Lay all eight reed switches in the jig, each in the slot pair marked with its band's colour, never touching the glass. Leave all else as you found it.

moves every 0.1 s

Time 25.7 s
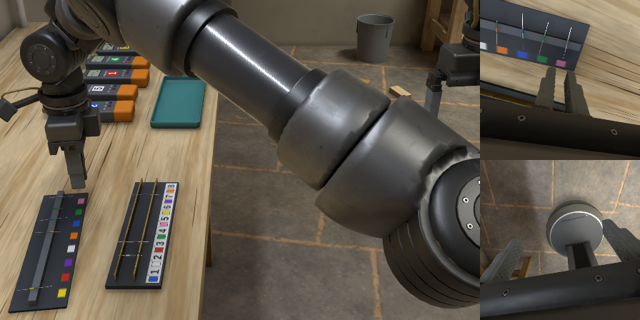C531 R588604439500600500599500512110e641504410 L439628440501600500487500599014e475536388

L494507500
L498504500
hold
hold
L501500500
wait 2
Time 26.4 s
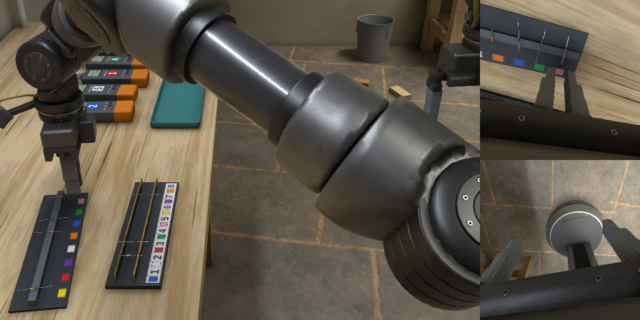C531 R588604439500600500599500512110e641504410 L437630440500600500487500599014e475538389

L501500500
hold
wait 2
L500504500
L500508499
L500509499
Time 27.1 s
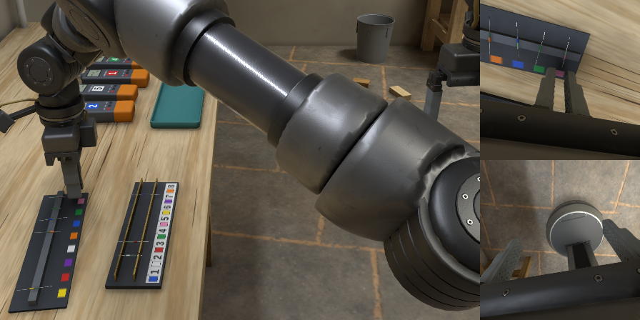C531 R588604439500600500599500512110e641504410 L437633440500600500487500599014e474539389

L500508500
L500505500
L500502500
hold
L501500500500500500486
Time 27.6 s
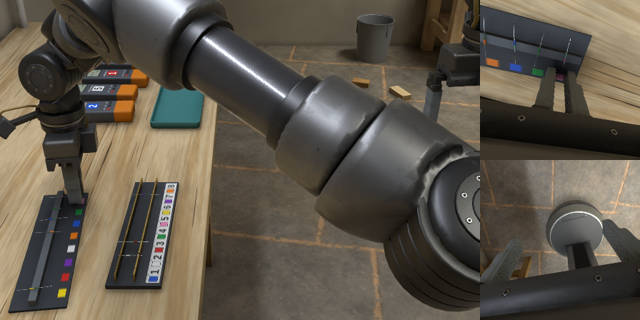C531 R588604439500600500599500512110e641504410 L437635440500600500487500599014e474540389

hold
hold
L500499500
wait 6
L500499500
hold
hold
hold
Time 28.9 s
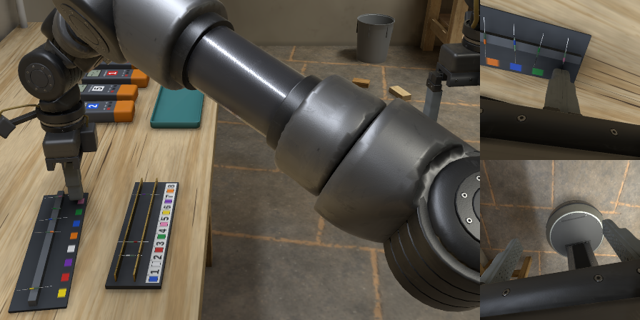C531 R588604439500600500599500512110e641504410 L437634440500600500487500599000e474540389

L500495499
L501490499
L504488498
L509489496500501500500
L518490493500503500500
